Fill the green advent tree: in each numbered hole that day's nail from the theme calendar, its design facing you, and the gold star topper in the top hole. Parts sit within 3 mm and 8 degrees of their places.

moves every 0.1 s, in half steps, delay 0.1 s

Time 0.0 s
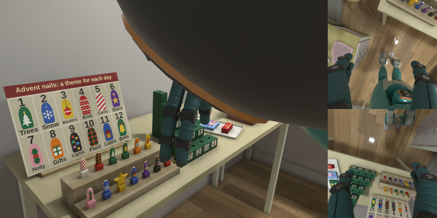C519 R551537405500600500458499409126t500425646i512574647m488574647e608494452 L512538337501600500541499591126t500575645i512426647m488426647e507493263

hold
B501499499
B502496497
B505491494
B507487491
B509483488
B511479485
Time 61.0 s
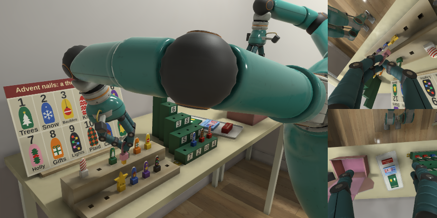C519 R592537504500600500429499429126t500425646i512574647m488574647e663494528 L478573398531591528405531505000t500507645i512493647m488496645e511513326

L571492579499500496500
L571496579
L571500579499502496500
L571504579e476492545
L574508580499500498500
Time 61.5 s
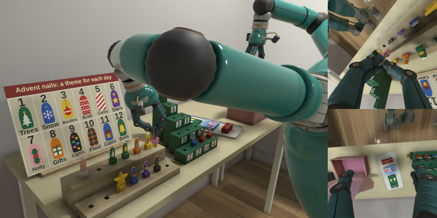C519 R592537504500600500429500429126t500425646i512574647m488574647e663494528 L498572419534590526406534506000t500507645i512493647m488496645e506512333

L571512579499500498500
L569522573499500496500
L566532572499500496500
L561544567e476502575
L540552547499500498500e483504557
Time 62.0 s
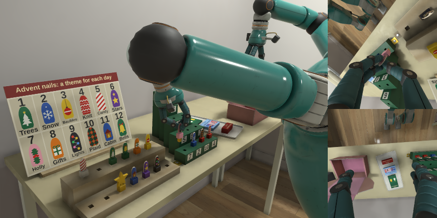C519 R592537504500600500429500429126t500425646i512574647m488574647e663494528 L517578440536590524407536505000t500507645i512493647m488496645e498511350

L521550522
L506532506
hold
L500500500
hold
hold
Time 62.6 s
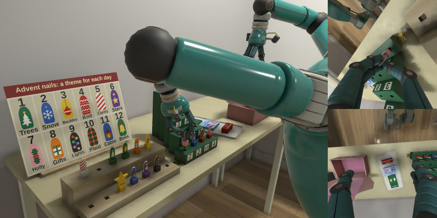C519 R593537504500600500429499429126t500425646i512574647m488574647e663494528 L522586445537590524407537505000t500507645i512494647m488496645e495513359

L499502498503500501500
L499506498
L500510500
L498512501
L498514501
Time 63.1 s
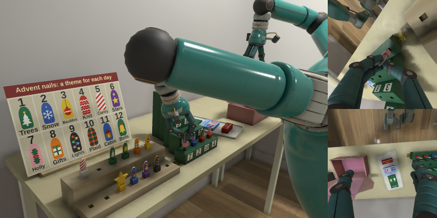C519 R593537504499600500429499429126t500425646i512574647m488574647e663494528 L522588445536590525407536505000t500507645i512494647m488496645e495513359

L500514500
L500514500
L500514500
L500508500
hold
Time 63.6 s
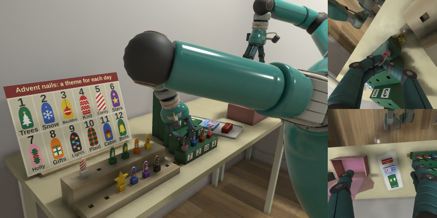C519 R592537504499600500429499429126t500425646i512574647m488574647e663494528 L521592445536590525407536505000t500506645i512493647m488496645e494514359

hold
Lt500498499i500504499
L500500500t500499500i500501500m500501500
Lt500502500i500498500m500498500
Lt500503500i500497500m500497500
L500498500t500504500i500496500m500495500
L500496500t500509500i500491500m500491501
L500486500t500512500i500490499m500489501
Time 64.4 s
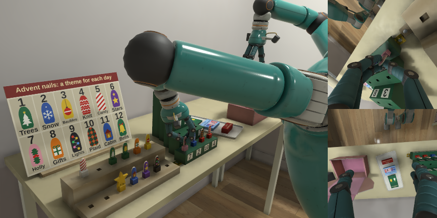C519 R592537504499600500429499429126t500425646i512574647m488574647e663494528 L521591445536590525407536505002t500510645i512490647m488493645e494514359

L499476498t500509500m500490501
L489458493
L475444484503500501500
L450446467
L429460451501498502500
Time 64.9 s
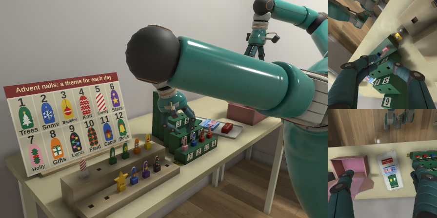C519 R593537505499600500429499429126t500425646i512574647m488574647e663494528 L517581442536590526407535506022t500520645i512481646m488482646e496512355

L418472445501498502500
L416480443501500504500
L414486444501500504500
L413488442503500503500
L413494442
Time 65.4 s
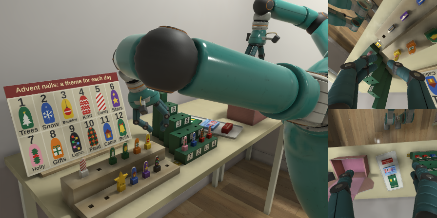C519 R593537504499600500429499429126t500425646i512574647m488574647e663494528 L494574427533590528406533506022t500520645i512481646m488481646e501512341

L413498442501500504500
L413502442
L419506446501498504500
L432514454
L452518468501500502500
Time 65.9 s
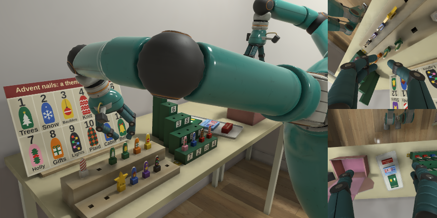C519 R592537504499600500429499429126t500425646i512574647m488574647e663494528 L471575411531590530405530506022t500520645i512481646m488481646e503514337

L475512484
hold
hold
L501500502
L501502502t500496500i500504500m500504500
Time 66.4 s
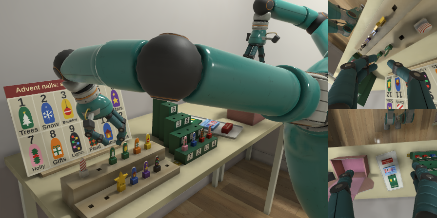C519 R593537504499600500429499429126t500425646i512574647m488574647e663494528 L466577408530590530405530506022t500520645i512481646m488481646e502514338

L501512502t500495500
L501522502t500495500i500504500m500504500
L499528503t500495500i500505500m500504500
L500528500t500495500m500504500
L500522500t500495500i500505500m500504500
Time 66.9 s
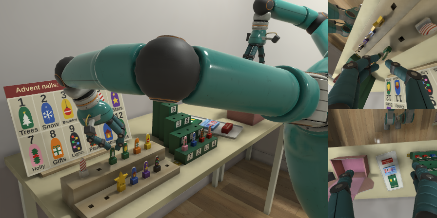C519 R592537504499600500429499429126t500425646i512574647m488574647e663494528 L466582408530590530405530506011t500514645i512486646m488486646e501515338

L500514500t500495500i500505500m500504500
Lt500495500i500505500m500504500
L500502500t500495500i500505500m500505500
Li500505500m500505500
Lt500499500i500501500m500505500
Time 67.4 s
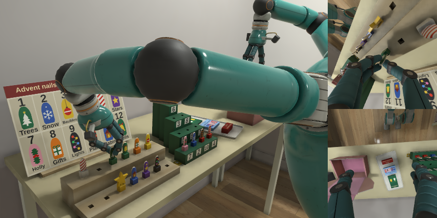C519 R592537504499600500429499429126t500425646i512574647m488574647e663494528 L466584409530590530405530506000t500507646i512492647m488492647e501516339

Lt500497498i500502498m500501499
Lt500495497i500504497m500501498
L500498500
L500488500t500495498i500506498m500502499
L500472500
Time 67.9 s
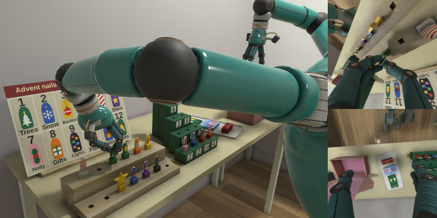C519 R592537504499600500429499429126t500425646i512574647m488574647e663494528 L466584408530590530405530506000t500506645i512492646m488495645e501516339

L500448500
L503428503
L523426522
L544434544
L560454561497500499500
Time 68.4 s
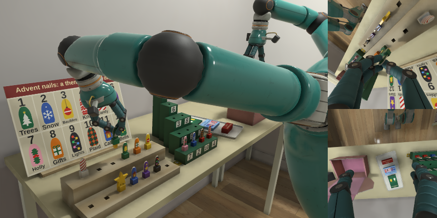C519 R592537504500600500429499429126t500425646i512574647m488574647e663494528 L470568412530590530405530506000t500506645i512492646m488495645e502513338

L571474572497500497500
L577488576
L577496576499502496500e488490536
L577502576
L577504576499500498500
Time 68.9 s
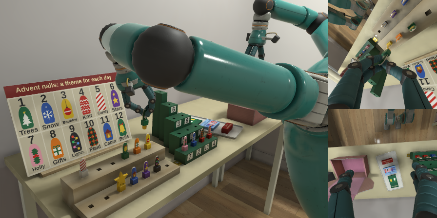C519 R592537504500600500429500429126t500425646i512574647m488574647e663494528 L490562432532590528405532506000t500506645i512492646m488495645e500511344

L576508575497500497500
L577512576
L575516579499500498500
L574516575499500498500e489496570
L576518575499500496500e493494575
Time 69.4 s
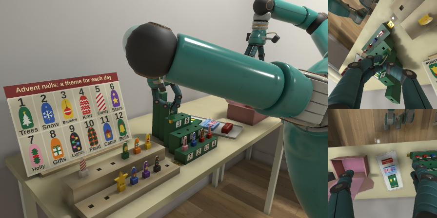C519 R592537504500600500429500429126t500425646i512574647m488574647e663494528 L511566453534590526406534505000t500506645i512492646m488495645e495511361

L574522575
L574526575499500498500
L570530570499500498500
L553534553499500498500
L536536534
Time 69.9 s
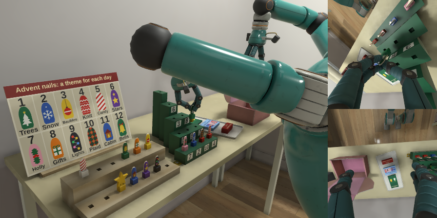C519 R593537505500600500429500429126t500425646i512574647m488574647e663494528 L531573473536590524407536505000t500506645i512492646m488495645e494511383

L517522517
hold
hold
hold
hold
hold
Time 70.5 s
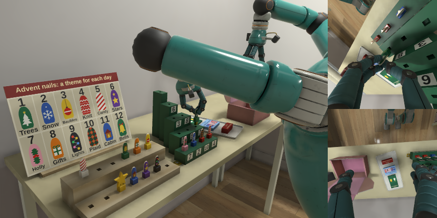C519 R592537504499600500429499429126t500425646i512574647m488574647e663494528 L534576476536590524407536505000t500506645i512492646m488495645e495513390

L499502498502496499500
L499506498502492499500
L500510500500492500500
L500512500
L500514500
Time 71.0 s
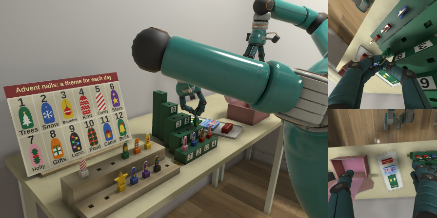C519 R592537504499600500429499429126t500425646i512574647m488574647e663494528 L534578476535590526407536501000t500506645i512492646m488495645e494513389

L500516500
L500514500
L500512500
L500508500
L500504500
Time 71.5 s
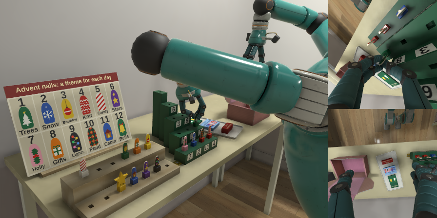C519 R592537504499600500429499429126t500425646i512574647m488574647e663494528 L534582476535590526407536501000t500506645i512492646m488495645e494515389

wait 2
L500500500t500498499i500503499m500501500
L500498500t500501500i500501500m500501500
Lt500502500i500498500m500498500
Lt500503500i500497500m500497500
Lt500504500i500496500m500495500
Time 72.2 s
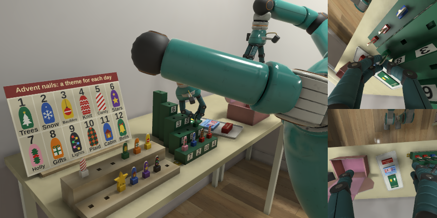C519 R592537504499600500429499429126t500425646i512574647m488574647e663494528 L534582476535590526407536501000t500507645i512491647m488495645e494515389

L500496500t500510500i500492500m500491501
L500488500t500511500i500491500m500489501
L499480498i500493500
L495470491t500507501e502482489
L486462479m500497500e500480470
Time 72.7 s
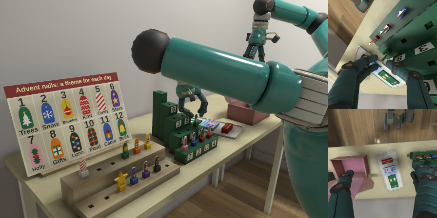C519 R593537504499600500429499429126t500425646i512574647m488574647e663494528 L534579475535590526407536501018t500518645i512482647m488483646e494514389

L471472455503502501500t500502500e497484446
L458490430501502504500
L452494420501502504500t500499500
L450502416503502501500
L450508416503502501500
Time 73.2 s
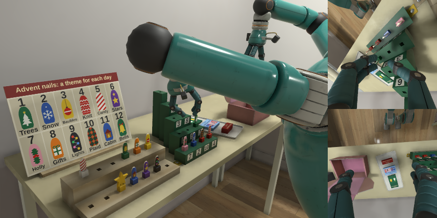C519 R592537504499600500429499429126t500425646i512574647m488574647e663494528 L524573459533590528406534502022t500521645i512481647m488481646e494511372

L448510417501502504500
L449512418
L450514416501502502500
L450518416501502502500
L449522418501502504500
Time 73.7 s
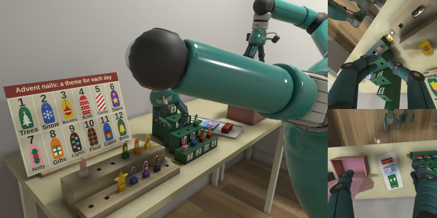C519 R592537504499600500429499429126t500425646i512574647m488574647e663494528 L510577436532590529405532505022t500520646i512481647m488481646e498513347

L451530422
L456536426501500502500
L468538446501500502500
L480536469
L491524486
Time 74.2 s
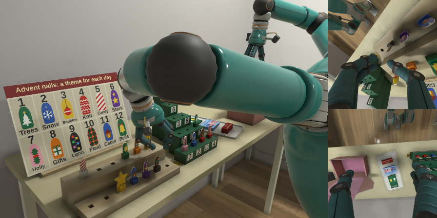C519 R593537504499600500429499429126t500425646i512574647m488574647e663494528 L499586418530590530405530506022t500520646i512481647m488481646e506514332

hold
L500500500501500502500
hold
hold
L499510503t500496500i500504500m500503500
